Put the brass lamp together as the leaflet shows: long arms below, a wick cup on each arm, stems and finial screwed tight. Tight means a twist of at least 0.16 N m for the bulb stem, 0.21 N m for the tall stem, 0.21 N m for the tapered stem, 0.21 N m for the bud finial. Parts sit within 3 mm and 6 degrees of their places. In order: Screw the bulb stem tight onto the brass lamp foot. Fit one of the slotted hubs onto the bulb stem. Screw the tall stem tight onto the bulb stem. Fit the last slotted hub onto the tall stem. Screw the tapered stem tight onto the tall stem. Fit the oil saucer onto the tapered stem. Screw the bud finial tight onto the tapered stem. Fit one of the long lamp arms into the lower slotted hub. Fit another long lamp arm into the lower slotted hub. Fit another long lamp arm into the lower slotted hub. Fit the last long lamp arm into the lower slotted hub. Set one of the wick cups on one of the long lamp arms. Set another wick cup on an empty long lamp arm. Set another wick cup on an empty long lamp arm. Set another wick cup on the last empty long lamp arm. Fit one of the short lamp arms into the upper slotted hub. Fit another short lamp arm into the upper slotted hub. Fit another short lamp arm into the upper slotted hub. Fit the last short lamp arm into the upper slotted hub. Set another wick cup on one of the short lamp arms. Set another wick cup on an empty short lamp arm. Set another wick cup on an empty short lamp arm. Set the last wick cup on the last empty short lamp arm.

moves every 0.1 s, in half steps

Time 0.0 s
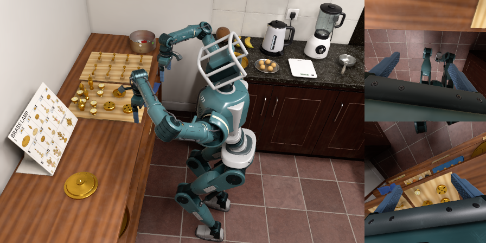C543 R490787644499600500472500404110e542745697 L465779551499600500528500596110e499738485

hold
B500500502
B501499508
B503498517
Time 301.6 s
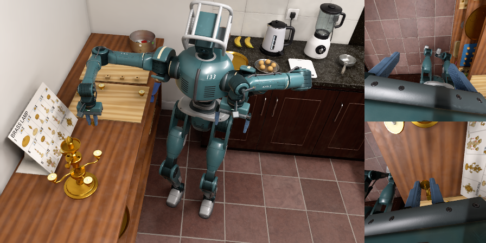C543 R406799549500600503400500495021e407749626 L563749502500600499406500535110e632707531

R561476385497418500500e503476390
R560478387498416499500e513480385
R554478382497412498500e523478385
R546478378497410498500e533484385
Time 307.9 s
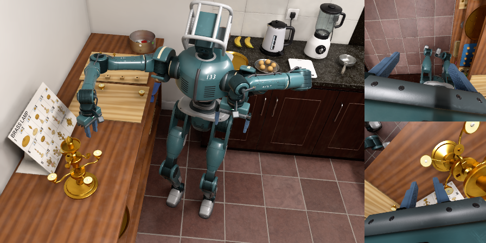C543 R409789527498600500448499415035e410743601 L563749502499600499406500535110e632707531

R470504535503516500500
hold
R495502503500502500500
hold
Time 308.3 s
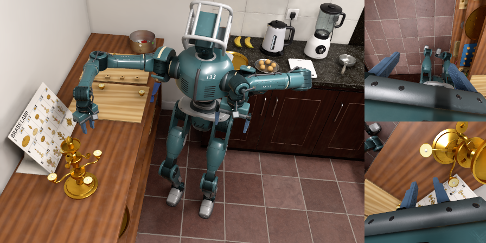C543 R405789531498600501442499419035e409743605 L563749502499600499406500535110e632707531

hold
B499499498
B495497489
B489495475
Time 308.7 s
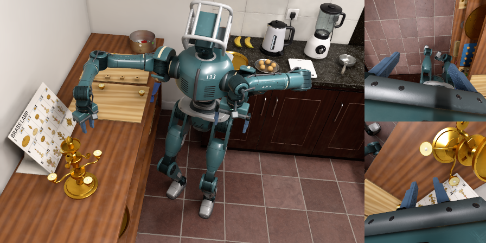C543 R404789533498600501441499419035e409743608 L562749503499600499407500536110e630707531

B482492460
B476489448
B472487438
B469486431
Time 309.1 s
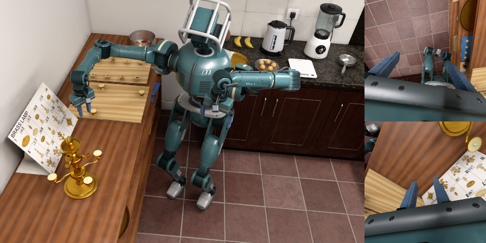C543 R393789565498600501430499429035e409743638 L545749512499600500413500549110e617707530

B468485428
B468485427
B469486430
B471487436
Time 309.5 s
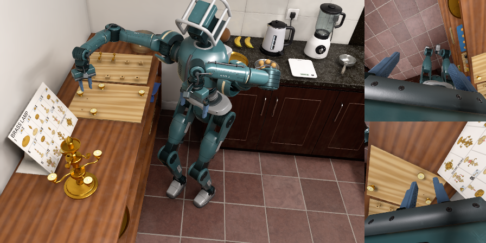C543 R386789614498600502416499446035e417743681 L522749529500600499425500567110e597707531

B475489445
B481491456
B487494470
B493497484
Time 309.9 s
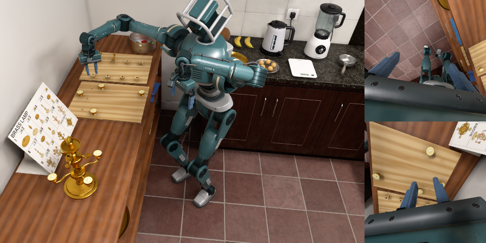C543 R387789645498600502409499458035e427743707 L511749542499600499435500576110e585707534

hold
hold
hold
hold
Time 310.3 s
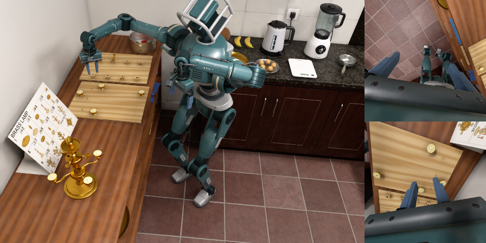C543 R388789646498600502409499458035e428743709 L511749542499600500436500577110e584707534

hold
hold
hold
hold
R500508500e500508500 L500506500e500506500
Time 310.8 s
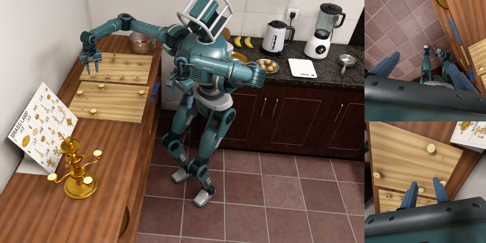C543 R388789646498600502409499458035e428743709 L510749543499600500436500577110e584707534

R500518500e500518500 L500518500e500518500
R500530500e500530500 L500532500e500532500
R500540500e500540500 L500540500e500540500
R500550500e500546500 L500548500e501546498
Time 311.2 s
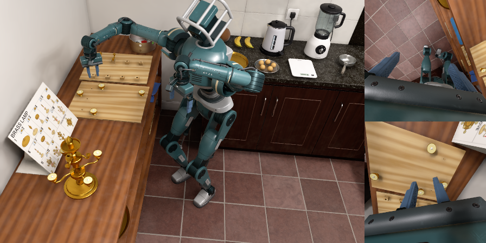C543 R388797646498600502409499458035e428749709 L511756543499600500436500577110e584713534

R500554500e500548500 L500554500e500548497
R500548500e500544500 L500550500e501546498
R500544500e500544500 L500546500e500544500
R500542500e500544500 L500542500e500544500
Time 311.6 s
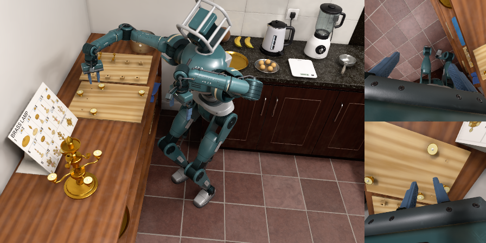C543 R388808646498600502409499458035e428759709 L511767543499600500436500577110e584723533

R500544500e500544500 L500542500e500542500
R500540500e500540500 L500540500e500540500
R500540500e500540500 L500540500e500540500
R500540500e500540500 L500540500e500542500
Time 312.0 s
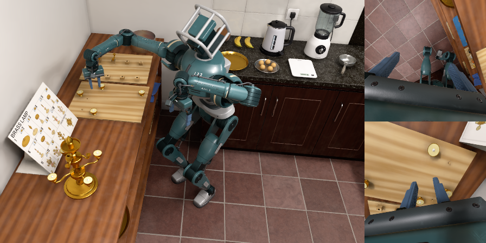C543 R388817646498600502409499458035e428768709 L510776543499600500436500577110e585732533

R500542500e500542500 L500540500e500542500
R500540500e500540500 L500540500e500540500
R500540500e500540500 L500540500e500540500
R500540500e500540500 L500540500e500540500
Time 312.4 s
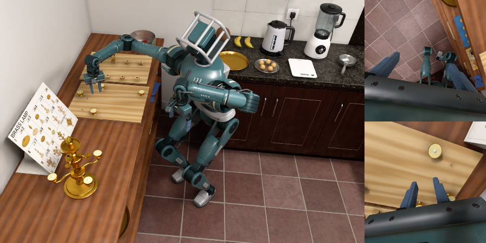C543 R388826646498600502409499458035e428777709 L510785543499600500436500577110e584741533

R500538500e500540500 L500538500e500540500
R500538500e500540500 L500538500e500540500
R500534500e500538500 L500534500e499538502
R500524500e501534498 L500526500e499532504
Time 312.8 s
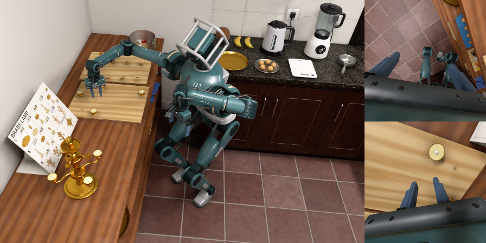C543 R388833646498600502409499458035e428785709 L510793543499600500436500577110e584750533

R500512500 L500512500e500518503
hold
hold
hold
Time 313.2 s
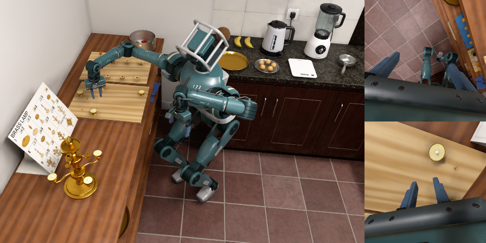C543 R388834646498600502409499458035e428788709 L510793543499600500436500577110e584752534

hold
R501504511500526500500
R504508527502554501500
R509514553502582501500
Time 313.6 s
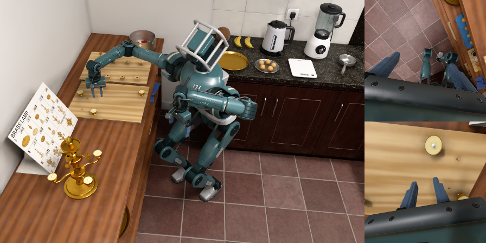C543 R388835650498600503401499484035e429788711 L510794543499600500436500577110e584752534

R514518575504600501500
R516518595506610499500
R519518605506612499504
R521516612507612498500
